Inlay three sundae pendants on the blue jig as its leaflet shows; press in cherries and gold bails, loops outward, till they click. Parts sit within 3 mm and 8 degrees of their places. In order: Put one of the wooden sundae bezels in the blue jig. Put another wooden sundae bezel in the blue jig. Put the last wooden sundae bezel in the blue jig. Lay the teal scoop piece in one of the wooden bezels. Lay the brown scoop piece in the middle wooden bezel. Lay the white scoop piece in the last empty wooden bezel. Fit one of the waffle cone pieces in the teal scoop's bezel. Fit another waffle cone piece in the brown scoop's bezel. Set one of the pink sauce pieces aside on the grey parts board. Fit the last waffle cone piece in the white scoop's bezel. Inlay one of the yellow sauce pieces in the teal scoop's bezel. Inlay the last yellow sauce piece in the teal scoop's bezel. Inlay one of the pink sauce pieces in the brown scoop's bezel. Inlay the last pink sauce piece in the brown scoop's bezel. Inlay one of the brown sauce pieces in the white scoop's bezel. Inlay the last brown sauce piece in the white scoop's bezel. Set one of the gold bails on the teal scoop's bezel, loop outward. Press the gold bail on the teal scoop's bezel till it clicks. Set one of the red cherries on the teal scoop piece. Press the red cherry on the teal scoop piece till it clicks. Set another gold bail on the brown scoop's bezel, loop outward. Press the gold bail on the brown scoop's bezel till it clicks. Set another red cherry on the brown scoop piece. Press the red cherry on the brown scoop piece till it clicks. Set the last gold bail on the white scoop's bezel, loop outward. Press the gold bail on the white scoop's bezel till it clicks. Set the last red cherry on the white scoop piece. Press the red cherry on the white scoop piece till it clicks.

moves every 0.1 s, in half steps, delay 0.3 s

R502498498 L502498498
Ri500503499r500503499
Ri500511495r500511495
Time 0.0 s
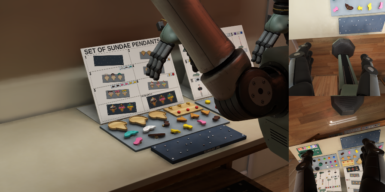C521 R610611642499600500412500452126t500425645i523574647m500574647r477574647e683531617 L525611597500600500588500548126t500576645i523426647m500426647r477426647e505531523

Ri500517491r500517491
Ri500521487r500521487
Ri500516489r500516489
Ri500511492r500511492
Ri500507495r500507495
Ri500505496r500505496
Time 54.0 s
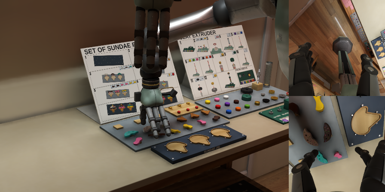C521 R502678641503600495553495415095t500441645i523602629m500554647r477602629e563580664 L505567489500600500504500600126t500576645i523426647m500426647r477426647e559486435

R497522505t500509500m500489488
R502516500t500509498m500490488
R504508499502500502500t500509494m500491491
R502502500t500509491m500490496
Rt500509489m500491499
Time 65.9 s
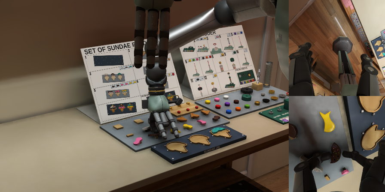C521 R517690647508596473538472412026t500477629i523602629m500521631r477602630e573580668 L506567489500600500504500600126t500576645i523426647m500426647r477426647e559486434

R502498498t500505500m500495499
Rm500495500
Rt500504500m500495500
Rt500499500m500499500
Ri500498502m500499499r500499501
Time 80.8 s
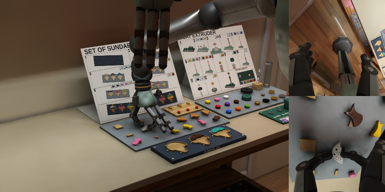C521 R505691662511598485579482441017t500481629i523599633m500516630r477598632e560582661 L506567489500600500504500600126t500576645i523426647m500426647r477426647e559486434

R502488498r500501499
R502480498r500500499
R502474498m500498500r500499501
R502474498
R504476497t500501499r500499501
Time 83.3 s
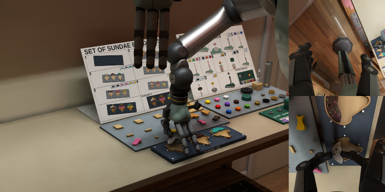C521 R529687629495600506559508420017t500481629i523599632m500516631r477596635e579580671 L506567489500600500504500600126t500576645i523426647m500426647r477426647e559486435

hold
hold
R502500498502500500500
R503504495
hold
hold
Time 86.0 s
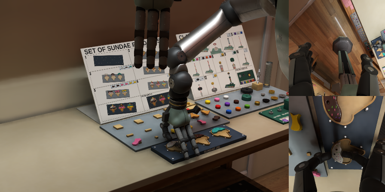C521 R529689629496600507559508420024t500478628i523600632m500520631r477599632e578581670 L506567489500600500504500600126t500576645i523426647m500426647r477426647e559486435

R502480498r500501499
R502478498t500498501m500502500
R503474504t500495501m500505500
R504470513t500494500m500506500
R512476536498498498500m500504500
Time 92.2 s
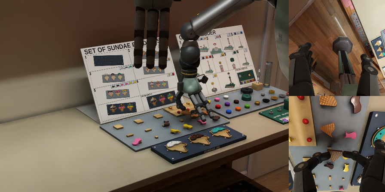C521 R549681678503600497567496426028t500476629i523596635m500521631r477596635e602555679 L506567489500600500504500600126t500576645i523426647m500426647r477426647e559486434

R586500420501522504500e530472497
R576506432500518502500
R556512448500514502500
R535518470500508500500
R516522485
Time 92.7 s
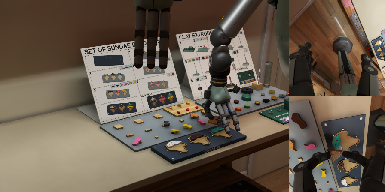C521 R572681656500600499550499413028t500476629i523596635m500521631r477596635e610546678 L506567489500600500504500600126t500576645i523426647m500426647r477426647e559486435

R505520495
R502512498500500500500
R502506498
hold
hold
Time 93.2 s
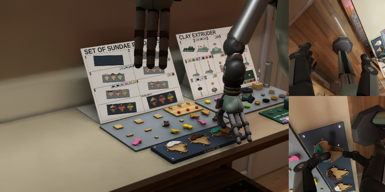C521 R578686651499600499546500411028t500476629i523596635m500521631r477596635e609549678 L506567489500600500504500600126t500576645i523426647m500426647r477426647e559486435

hold
R500502502
R501504504
R500502502502500500500
hold
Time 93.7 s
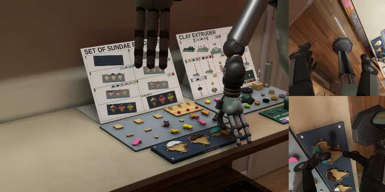C521 R578688651499600499545500411028t500476629i523596635m500521631r477596635e608550678 L506567489500600500504500600126t500576645i523426647m500426647r477426647e559486435

R502500498
R502504498
R502504498
R502504498
hold
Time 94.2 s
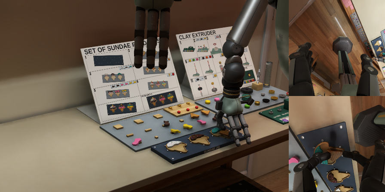C521 R578689652499600500545500411028t500476629i523596635m500521631r477596635e608551678 L506567489500600500504500600126t500576645i523426647m500426647r477426647e559486435

hold
hold
Rt500501500
Rm500499500
Rt500499500m500501500
hold
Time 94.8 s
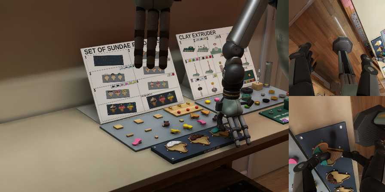C521 R578689652499600500545500411028t500475629i523596635m500521630r477596635e607551678 L506567489500600500504500600126t500576645i523426647m500426647r477426647e559486435

Rt500498500m500502500
Rt500498500m500502500
Rt500497500m500502500
hold
Rt500497500
R500500500498502498500
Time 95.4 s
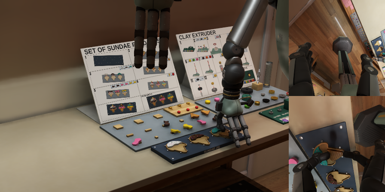C521 R578689652499600500545500411032t500473628i523596635m500523630r477596635e607551678 L506567489500600500504500600126t500576645i523426647m500426647r477426647e559486435

R500500500495506497500
R501500496
R505500493t500498501
R505494493t500498502
R503488495t500499502
R502482498t500501501i500502499m500501500r500502499
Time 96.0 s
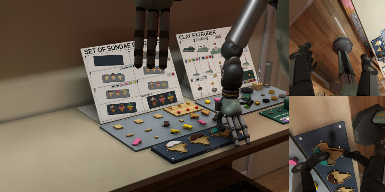C521 R578689651501600498543498410034t500472628i523596635m500524630r477596635e607551678 L506567489500600500504500600126t500576645i523426647m500426647r477426647e559486435

R502478498t500502500i500504497r500504497
R502476498t500503499i500505496r500505496
R502480498
R502488498t500501500i500503497r500503497
Ri500502498
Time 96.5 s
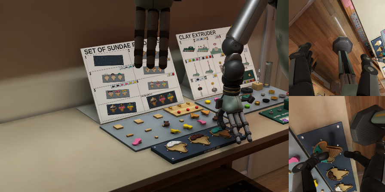C521 R579685651501600498543498410035t500472629i523599632m500524630r477599632e609548678 L506567489500600500504500600126t500576645i523426647m500426647r477426647e559486435

Rr500502498
Rr500504496
R501500496498500498500t500502500m500499500r500503497
R500508488491500493500
R497516482484500491500i500499502m500498500r500502498
R498518486487500494500i500501500r500504497
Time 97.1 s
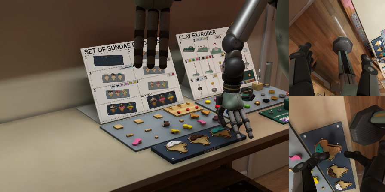C521 R579683651501600498543497410034t500473629i523602629m500524630r477600632e609547678 L506567489500600500504500600126t500576645i523426647m500426647r477426647e559486435

R499514496t500501500m500500501
R504512497i500498502m500499500r500502498
R504508497i500499500m500499500r500502498
R505506495500498500500i500501499r500501499
R507504491500496500500i500500499m500498499r500498501
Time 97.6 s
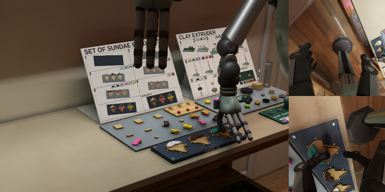C521 R578688648506599489543488410030t500475629i523602629m500523631r477602630e607551679 L505567489500600500504500600126t500576645i523426647m500426647r477426647e559486435

Rt500499501i500500499r500496503
R505502495i500499500r500496504
R504494497t500499501m500499500
R504486497t500500501r500497502
R502478498m500499500r500499500
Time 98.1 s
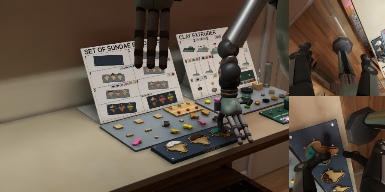C521 R579688647506599490544488411026t500477627i523597634m500521630r477599632e607552679 L506567489500600500504500600126t500576645i523426647m500426647r477426647e559486435

R502472498m500499500r500501499
R502474498t500501501i500508493m500500501r500508493
R502480500t500501500i500507494m500499500r500507494
R502488498t500501501i500505496m500501501r500504497
Ri500504497r500504496
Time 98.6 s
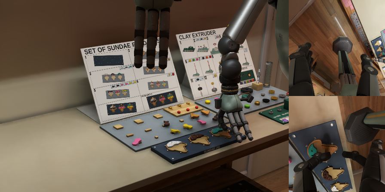C521 R579684647506599489544488411026t500477628i523594636m500520630r477594636e608549678 L506567489500600500504500600126t500576645i523426647m500426647r477426647e559486435

Ri500504496
Ri500504496r500503497
R502498500
R502496500
R501494504500502500500t500498500m500502500
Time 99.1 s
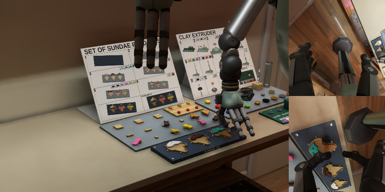C521 R579682647506599489544488411025t500477629i523600632m500521631r477600631e609547678 L506567489500600500504500600126t500576645i523426647m500426647r477426647e559486435

R494494525500508500500t500495500m500505500
R489496553500514500500
R482498584500524500500
R477500614500532500500
R475498626500536500500
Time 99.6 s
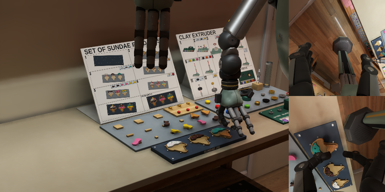C521 R578681651505599489541488409031t500475629i523603629m500524631r477602629e610545678 L506567489500600500504500600126t500576645i523426647m500426647r477426647e559486435

R474498630500538500500
R473498626498536500500
R476500618498534500500
R480504595500528500500
R489508563502518500500
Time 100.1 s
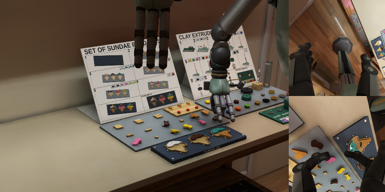C521 R571681683502599487510487401035t500473629i523603629m500526631r477602629e609547678 L506567489500600500504500600126t500576645i523426647m500426647r477426647e559486435

R495510531502508500500
R500508510
hold
R502500498502500502500
hold
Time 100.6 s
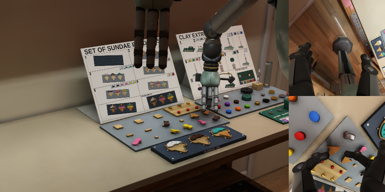C521 R566683702499599485492485401035t500473629i523603629m500526631r477602629e605553679 L506567489500600500504500600126t500576645i523426647m500426647r477426647e559486434

hold
R502512500
R502526500500498500500
R502526500
R502518500
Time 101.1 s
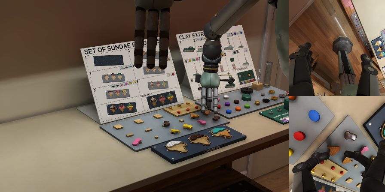C521 R566684702499599486492486401035t500473629i523603629m500526631r477602629e604554679 L506567489500600500504500600126t500576645i523426647m500426647r477426647e559486435

R502510498
R502504498
R502500498
hold
Rt500504500m500498500
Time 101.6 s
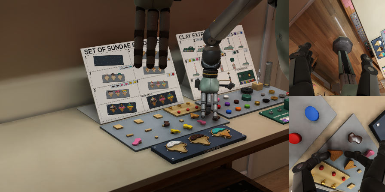C521 R566690702499599486493486401035t500473629i523603629m500526631r477602629e602558678 L506567489500600500504500600126t500576645i523426647m500426647r477426647e559486434

Rt500507500m500495500
Rm500495500
Rt500504500m500495500
Rt500498499m500499499
Ri500497503m500498498r500498502
Ri500496503r500496503
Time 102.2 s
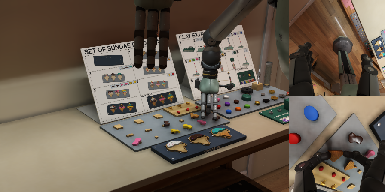C521 R566690702499599486493486401027t500478629i523603629m500522631r477602629e602558678 L506567489500600500504500600126t500576645i523426647m500426647r477426647e559486434

Rt500501499i500495504m500498499r500495504
Rt500501500i500496503r500496503
Ri500497502r500498502
Ri500498502
Rr500499501
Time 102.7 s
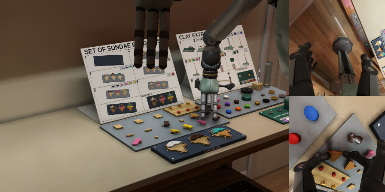C521 R566690702499599486493486401027t500476628i523598632m500521630r477598633e602558678 L506567489500600500504500600126t500576645i523426647m500426647r477426647e559486435

R502492498
R502486498r500499501
R502480500
R502476500
R502474498
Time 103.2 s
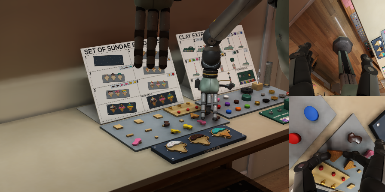C521 R566689702499599486493486401027t500476629i523596634m500521630r477596634e603557678 L506567489500600500504500600126t500576645i523426647m500426647r477426647e559486434

R502476498r500500499
R500484498r500501499
Rr500500499
hold
hold
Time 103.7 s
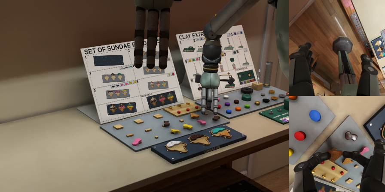C521 R566683702499599486493486401027t500476629i523596635m500521630r477596635e605553679 L506567489500600500504500600126t500576645i523426647m500426647r477426647e559486434

R502492498
R503488495
R501486484502498500500
R499488468504494499500
R493492438504486499500
R489496413506480499500e510492500
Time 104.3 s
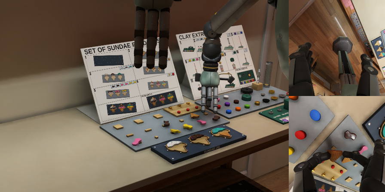C521 R566682702499599486493486401027t500476629i523596635m500521630r477595634e606551679 L506567489500600500504500600126t500576645i523426647m500426647r477426647e559486434

R487498387508476501500e508496499
R485498377509474503500e502500500
R486498373508474501500e494512501
R483498369508472501500
R484498375509472503500
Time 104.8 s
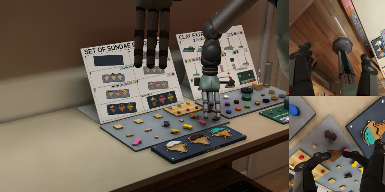C521 R563681680501600492510492401027t500476629i523596635m500521630r477596634e608549678 L506567489500600500504500600126t500576645i523426647m500426647r477426647e559486434

R484498375509472503500
R488504393506478501500
R491512412504482501500
R494518442504488501500
R499522468502494502500
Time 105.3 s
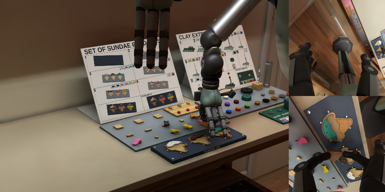C521 R559681646500600501535501406027t500476629i523596635m500521630r477596634e601558678 L506567489500600500504500600126t500576645i523426647m500426647r477426647e559486435

R502522486
R502516498500498500500
hold
hold
R502498498
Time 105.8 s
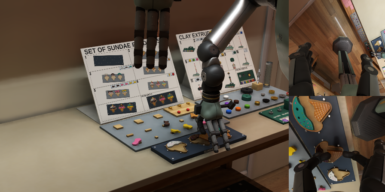C521 R558687635499600503542503409027t500476629i523596635m500521630r477596634e595566677 L506567489500600500504500600126t500576645i523426647m500426647r477426647e559486435

hold
hold
R500502500
R498506500502500500500
R500506500
R502504500
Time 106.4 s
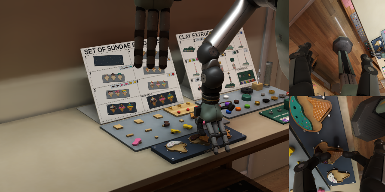C521 R558688635499600503543503410027t500476629i523596635m500521630r477596634e595566677 L506567489500600500504500600126t500576645i523426647m500426647r477426647e559486435

R502504498
R502504498
hold
Rm500499501
hold
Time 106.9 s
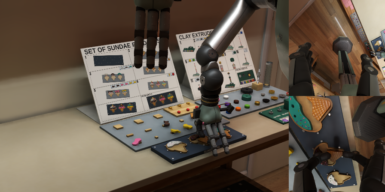C521 R557689635500600504543504410027t500476629i523596635m500521629r477596634e594568677 L506567489500600500504500600126t500576645i523426647m500426647r477426647e559486435

hold
hold
Rm500499500
Rt500499500m500500499
Rm500501500
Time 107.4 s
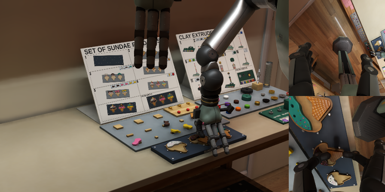C521 R557689635500600504543504410028t500476629i523596635m500521630r477596634e594568677 L506567489500600500504500600126t500576645i523426647m500426647r477426647e559486435

Rt500499500
Rt500499500m500502500
Rt500498500m500502500
Rt500498500m500502500
hold
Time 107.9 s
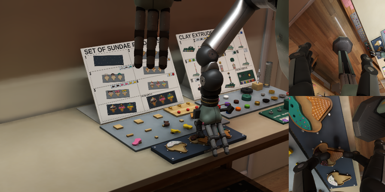C521 R557689635500600504543504410030t500475629i523596635m500522630r477596634e594568677 L506567489500600500504500600126t500576645i523426647m500426647r477426647e559486435

R500498500496500499500
R498498500489500498500
R500498498489500498500
R503500493
R505498493
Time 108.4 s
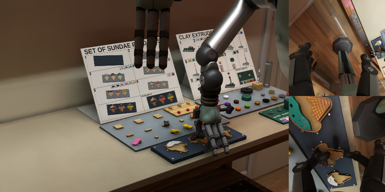C521 R557689635501600501543501410033t500473629i523596635m500524630r477596634e595568677 L506567489500600500504500600126t500576645i523426647m500426647r477426647e559486435

R503492493
R502484498i500501499r500501499
R502478500r500502499
R504476499i500503497r500503498
R502478498i500504497m500501501r500504498
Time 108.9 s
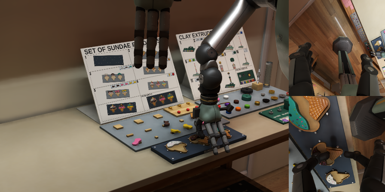C521 R557688634501600498543498410033t500473629i523596634m500524630r477596634e595566677 L506567489500600500504500600126t500576645i523426647m500426647r477426647e559486435

R500484498t500501500i500505496r500504497
hold
Rr500501499
Ri500501499
hold
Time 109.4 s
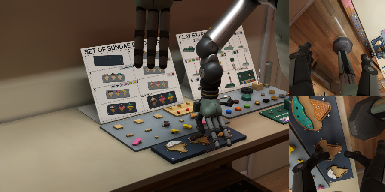C521 R557683634501600498543497410034t500473629i523601631m500525630r477601631e597563678 L506567489500600500504500600126t500576645i523426647m500426647r477426647e559486435

R502494498r500504497
R502488498
R503486508500508500500t500504500m500496500r500502498
R504488524500520500500t500505500m500495500
R503492552498542500500m500495500
R504496581496566499500t500503500m500495500
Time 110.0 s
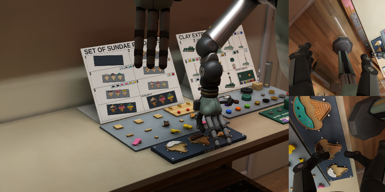C521 R557682634501600498542497409033t500474629i523602629m500525630r477602629e597563678 L506567489500600500504500600126t500576645i523426647m500426647r477426647e559486435

R505498601496582499500t500502500m500496500
R505498609496590501500t500503500m500497500
R505498611496592501500t500503500
R506498606498588502500t500500499m500498499r500499501
R505500590498574502500t500500499i500497503m500498499r500497503
